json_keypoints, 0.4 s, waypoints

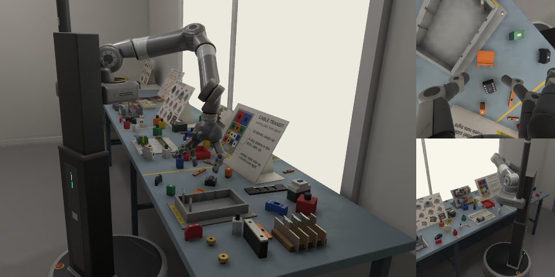R 113 -541 120, -6 2 -100, -16 99 3, 70, tips 0 -48 176, 30 125 157, 0 46 178, -30 124 157. Base. Camera -832 -1390 608, 72 64 -29, 67 -74 3
{"arm": {"points": [119.8, -543.4, 240.2, 120.3, -585.5, 119.1, 106.1, -496.2, 121.8], "thumb": [0.0, -48.0, 175.8], "index": [30.3, 124.8, 156.8], "middle": [0.0, 45.8, 177.7], "ring": [-30.3, 124.4, 157.3]}, "base": [0.0, 0.0, 0.000]}

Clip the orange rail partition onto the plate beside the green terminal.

{"arm": {"points": [120.3, -541.3, 192.9, 120.9, -584.7, 72.1, 106.2, -494.8, 74.1], "thumb": [0.0, -47.2, 175.8], "index": [30.3, 124.8, 156.7], "middle": [0.0, 44.9, 177.8], "ring": [-30.3, 124.7, 157.2]}}
